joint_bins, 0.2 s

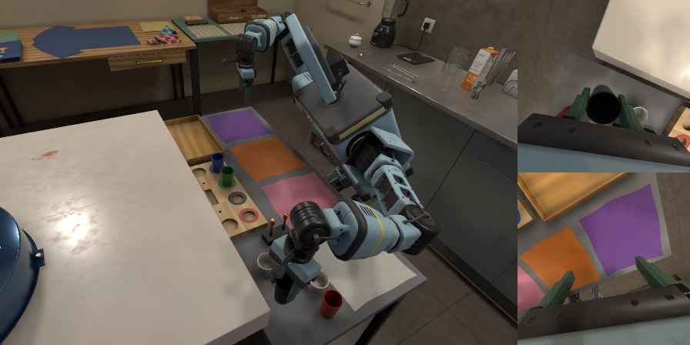R joints 16 134 42 115 133 -85 46, 419 -271 1007, 0 0 -100, 0 -100 0, 110. L joints 148 76 -95 82 87 -97 28, 523 583 927, 18 9 -98, 40 -92 -1, 48. Torso joints 263. Base. Camera 726 918 1604, -25 -72 -65, -96 27 7

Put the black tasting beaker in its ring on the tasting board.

128 128 128 128 128 128 128 255 124 123 132 148 130 128 149 98 128 128 128 128
